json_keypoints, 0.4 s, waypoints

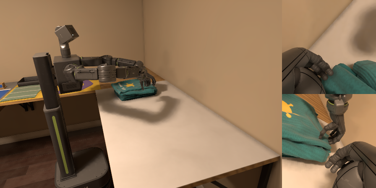R 558 -216 141, 12 13 -98, 69 70 18, 44, tips 13 11 104, 18 68 105, 3 67 105, -10 68 102, -23 70 92. L 689 -55 86, -1 0 -100, -97 24 0, 37, tips 13 -15 104, 17 -64 105, 4 -64 105, -10 -65 102, -23 -66 92. Base. Camera 48 -1414 601, 35 86 -37, 92 -39 -5
{"right": {"points": [543.9, -230.8, 259.6, 536.4, -238.2, 135.8, 580.5, -193.0, 147.1], "thumb": [12.6, 10.8, 104.3], "index": [17.5, 67.6, 105.3], "middle": [3.4, 67.5, 105.2], "ring": [-10.2, 68.0, 101.8], "little": [-22.8, 69.8, 91.9]}, "left": {"points": [689.5, -54.4, 205.6, 661.4, -47.7, 85.8, 716.4, -61.4, 85.5], "thumb": [12.8, -14.9, 104.3], "index": [17.3, -64.0, 104.9], "middle": [3.5, -64.5, 105.1], "ring": [-10.2, -64.6, 102.3], "little": [-23.1, -66.5, 91.9]}, "base": [0.0, 0.0, 0.000]}

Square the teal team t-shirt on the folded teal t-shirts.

{"right": {"points": [544.1, -230.5, 259.5, 536.4, -238.2, 135.8, 580.6, -193.0, 146.9], "thumb": [12.1, 10.7, 104.7], "index": [17.5, 67.8, 105.3], "middle": [3.5, 66.8, 105.2], "ring": [-10.3, 67.8, 101.8]}, "left": {"points": [689.1, -55.2, 200.8, 661.5, -47.6, 80.8, 716.4, -61.2, 80.7], "thumb": [12.9, -14.6, 104.3], "index": [17.3, -64.1, 104.9], "middle": [3.5, -64.4, 105.1], "ring": [-10.2, -64.3, 102.2], "little": [-23.0, -66.6, 91.9]}, "base": [0.1, 0.4, 0.000]}
